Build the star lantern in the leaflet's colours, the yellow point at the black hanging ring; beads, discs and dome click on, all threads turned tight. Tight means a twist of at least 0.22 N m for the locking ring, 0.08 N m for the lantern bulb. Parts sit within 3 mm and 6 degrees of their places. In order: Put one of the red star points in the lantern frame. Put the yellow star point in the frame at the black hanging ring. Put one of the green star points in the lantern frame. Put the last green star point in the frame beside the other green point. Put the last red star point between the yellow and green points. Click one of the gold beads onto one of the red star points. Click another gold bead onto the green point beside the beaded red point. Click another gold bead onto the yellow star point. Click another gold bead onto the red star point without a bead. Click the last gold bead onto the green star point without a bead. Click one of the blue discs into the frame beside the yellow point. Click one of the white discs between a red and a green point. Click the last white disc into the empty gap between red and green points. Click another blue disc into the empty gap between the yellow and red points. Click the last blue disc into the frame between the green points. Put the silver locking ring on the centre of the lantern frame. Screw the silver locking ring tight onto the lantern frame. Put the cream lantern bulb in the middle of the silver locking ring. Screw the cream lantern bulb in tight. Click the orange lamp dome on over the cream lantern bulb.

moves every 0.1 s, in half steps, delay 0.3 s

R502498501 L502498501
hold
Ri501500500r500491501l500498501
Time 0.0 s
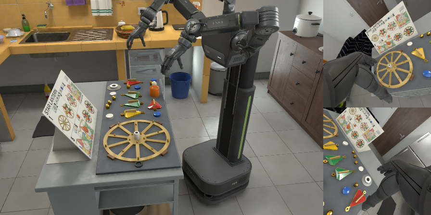C532 R460637651500600500411500454081t513490603i518589604m503590605r489590602l476588586e515574727 L510625536500600500589500546080t513510603i518411604m503410605r489410602l476412586e605569530

Rm501500500r500464495l502480506
Ri502500500m502500500r502446473l505455497
Rr502456456l506448473
Rl504466460
hold
Rl500500487
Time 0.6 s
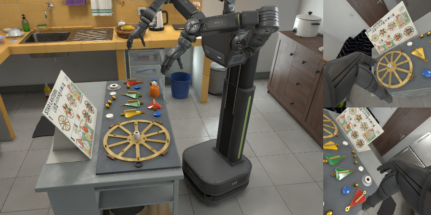C532 R460637651500600500411500454081t513490603i519589604m504590605r489554597l478567591e515574727 L510625536500600500589500546080t513510603i518411604m503410605r489410602l476412586e604569530

Ri500499500r500500495l500501495 L504500501
Rt500506501i500491501m500494500 L515500496
Rt500511501i500486501m500488500 L529500488
Rt500512501i500486501m500488500 L557498475
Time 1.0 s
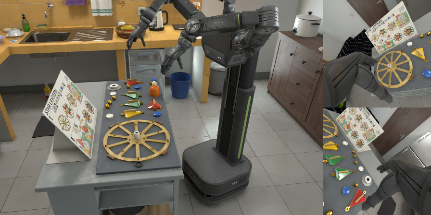C532 R460637651500600500411500454081t513489603i520589604m505590605r491533559l482532552e515574727 L510625536500600500589500546080t513510603i518411604m503410605r489410602l476412586e604569530

Rt500513500i500488500m500488500 L586498461
Rt500512500i500489500m500488500 L615498449
Rt500513500i500490500m500488500 L633500440
Rt500513500i500490500m500488500 L643500436
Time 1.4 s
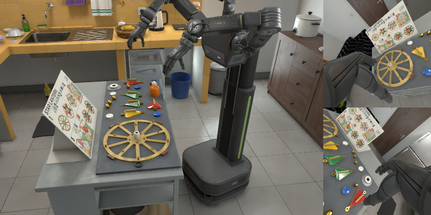C532 R460637651500600500411500454066t513499605i520576606m505579605r491533555l482533550e515574727 L513625535500600500589500546080t513510603i518411604m503410605r489410602l476412586e608570528

Rt500510500i500495500 L647500434
Rt500503500i500496500m500495500 L627502445e596662477
R502500501t500503500i500498500m500496500 L592502463e556636484
Rt500504499i500495499m500497499 L559502479e528584494
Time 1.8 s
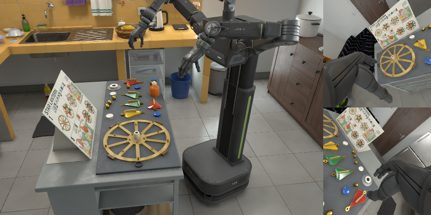C532 R460637651500600500411500454038t513514605i520563606m505565605r491533555l482533550e515574727 L532625526499600500589501546080t513510603i518411604m503410605r489410602l476412586e628582523

Rt501516496i499491498m500492497r500501498l501500498 L539502488e524528507
Rt500503499i500498499m500498499r500501500l501500500 L537500488e536490519
Rt500497501i500503501m500501501r500500501l500500501 L538498487e549460530
Rm500504502 L543498485e556446539
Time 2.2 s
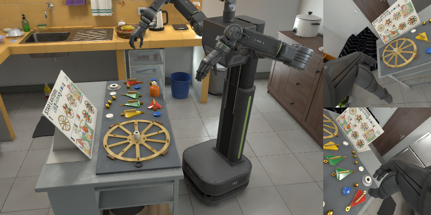C532 R460637651500600500411500454027t513519604i520558605m505559605r491533555l482533550e515574727 L548625519499600501589501546080t513510603i518411604m503410605r489410602l476412586e640606520

L544500484
L545502482
L564500473
L586500461
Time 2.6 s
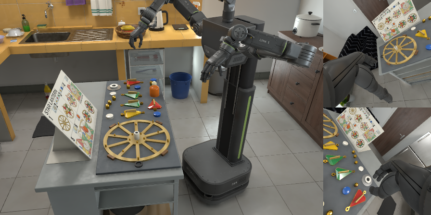C532 R460637651500600500411500454023t513522604i520558605m505558605r491534556l482533550e515574727 L553625517500600500589500546080t513510603i518411604m503410605r489410602l476412586e647602524

L591498460
L581498468
L554498480
hold
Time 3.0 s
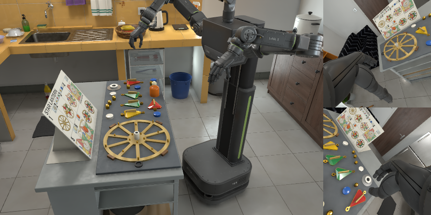C532 R460637651500600500411500454026t513520605i520558606m505559605r491534556l482533550e515574727 L562625513500600500589500546080t513510603i518411604m503410605r489410602l476412586e656595532

hold
hold
L502498501
hold
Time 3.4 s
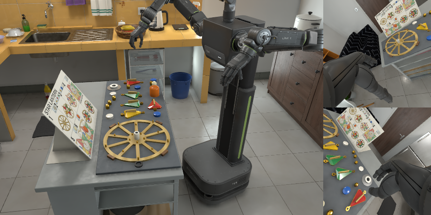C532 R460637651500600500411500454026t513520605i520558606m505559605r491534556l482533550e515574727 L572625508500600500589500546080t513510603i518411604m503410605r489410602l476412586e664593539

hold
hold
hold
R503498502 L502498504
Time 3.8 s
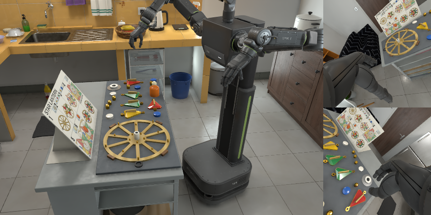C532 R460637651500600500411500454026t513520605i520558606m505559605r491534556l482533550e515574727 L572625508500600500589500546080t513510603i518411604m503410605r489410602l476412586e664593540

hold
hold
hold
L502498501
hold
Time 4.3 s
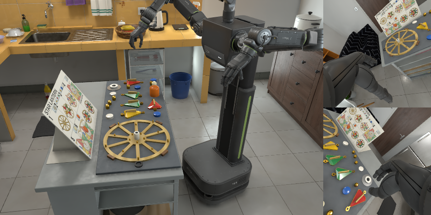C532 R460637651500600500411500454026t513520605i520558606m505559605r491534556l482533550e515574727 L572625508500600500589500546080t513510603i518411604m503410605r489410602l476412586e664593540

hold
R501496503 L502494501
R502484504e499486502 L502482501e500484500
R502466504e499468502 L503466502e500466500
R502446501e500450500 L502446504e500448500
R502430501e503440499 L502432504e498444499
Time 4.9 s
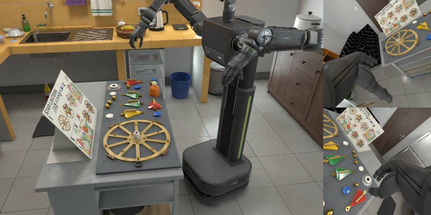C532 R460637651500600500411500454026t513520605i520558606m505559605r491534556l482533550e515574727 L572625508500600500589500546080t513510603i518411604m503410605r489410602l476412586e664593540

R502432501e503440499 L501432503e497444498
R502436501e503442499 L502438501e499446497
R502442501e500444500 L502442501e498446499
R501446503e498444499 L502444501e500444500
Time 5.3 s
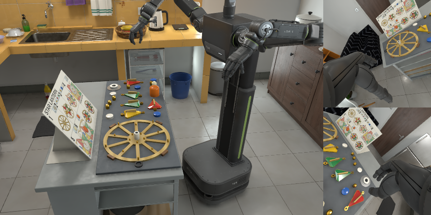C532 R460629651500600500411500454026t513520605i520558606m505559605r491534556l482533550e515568727 L572617508500600500589500546080t513510603i518411604m503410605r489410602l476412586e664587540

R501444503e498444499 L502444501e500442500
R501450503e497444501 L502450501e502442501
R502462501e496454499 L503462502e502450501
Re496470499
